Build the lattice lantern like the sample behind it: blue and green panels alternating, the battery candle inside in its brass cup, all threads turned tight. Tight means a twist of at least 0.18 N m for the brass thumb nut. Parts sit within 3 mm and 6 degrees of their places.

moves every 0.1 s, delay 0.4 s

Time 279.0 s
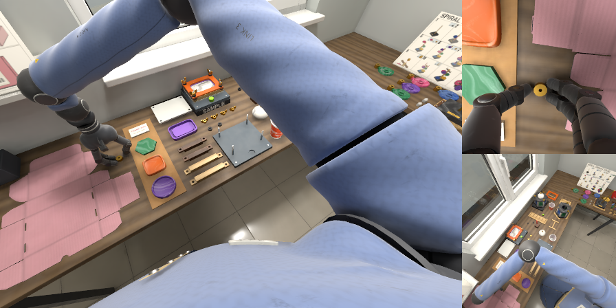C557 R384656346500600499417499444027t500474676i515524678m485524678e483525356

Rt500499500i500499500m500496500
Rt500501500i500499500m500501500
Rt500504498i500496498m500498499
Rt500509497i500494498m500496498
Rt500510496i500492497m500493497
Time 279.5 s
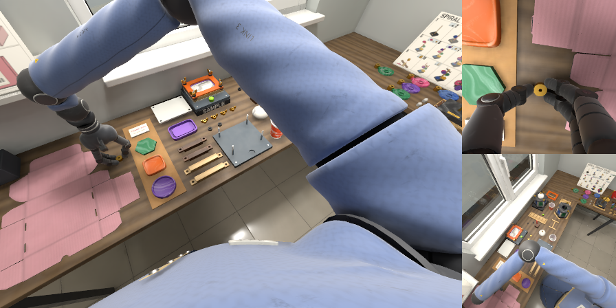C557 R384656346500600499417499444017t500479677i515519678m485519678e483525356

Rt500509497m500494498
R500499499500501500500
R501496500
R502486500500498501500
R506474501500495501500
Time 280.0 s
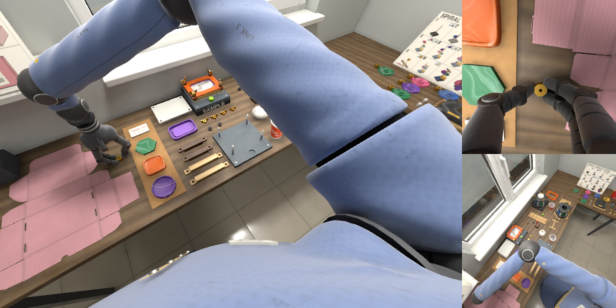C557 R384656346500600499417499444015t500480676i515518678m485518677e483525356

R517463506500492500500
R529456512500489500500e530464508
R543460518500487500500e542463512
R553468522500486499500e549468514
R557478525500485499500e552476515
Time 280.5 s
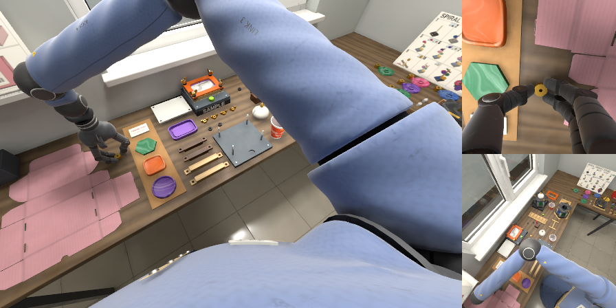C557 R385653346499600499418498443014t500481676i515518678m485518677e486521357

R558483526499483499500e554477513
R559488526499482499500e554480511
R560490525500482499500e554483509
R560493525500482500500e554485507
R560494526500481500500e553485504
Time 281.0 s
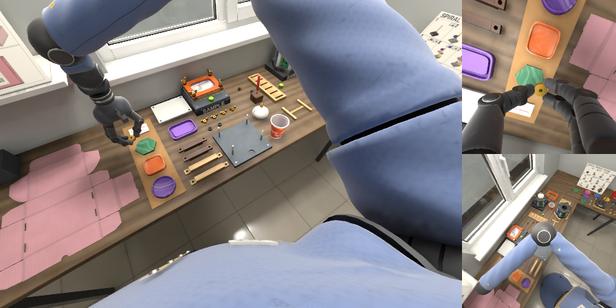C557 R405634355499600500433499426014t500481676i515518678m485518677e509503363

R559494526500480499500e550487502
R559494526500479499500e549488499
R559494525500479499500e549488497
R559495525500479499500e549489495
R559494526500479499500e547490494
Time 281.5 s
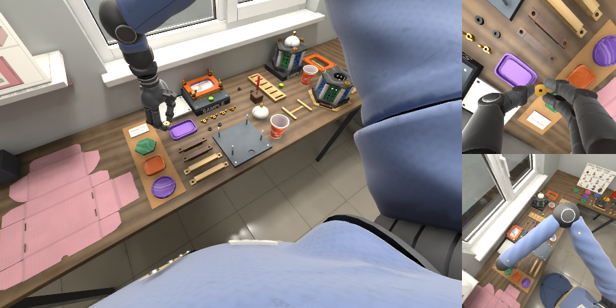C557 R441629371498600500466499406014t500481676i515518678m485518677e540492367

R559495525500478499500e546491492
R559494525500477500500e545491490
R558494525500478500500e542492489
R557493525501478499500e540495489
R556494524501478499500e549512494
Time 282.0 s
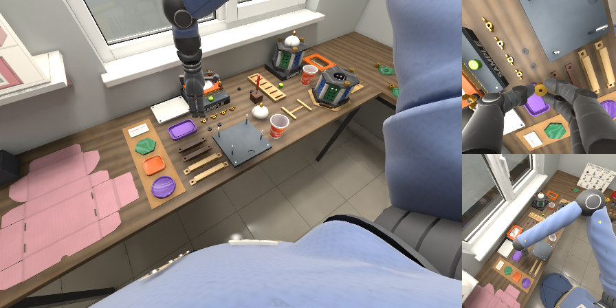C557 R474626385499600499505499400014t500481676i515518678m485518677e568485365

R556495523500478499500e560532499
R559496525500478499500e564544500
R560495526500478500500e557535494
R559495525500478499500e543519489
R557494524501478499500e539518488
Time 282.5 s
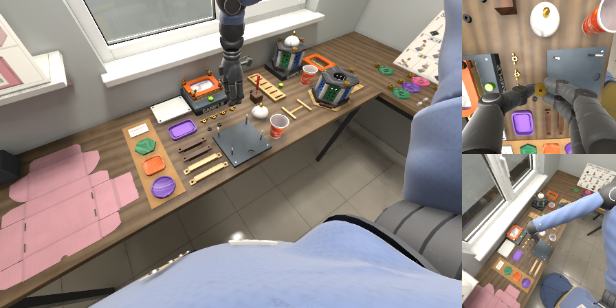C557 R505624400498600499546500411014t500481676i515518678m485518677e594483359

R557493524501479499500e533514488
R559494525501479499500e528506486
R559494526501479499500e521501487
R559494526501480499500e518500488
R558493526501481500500e519508490
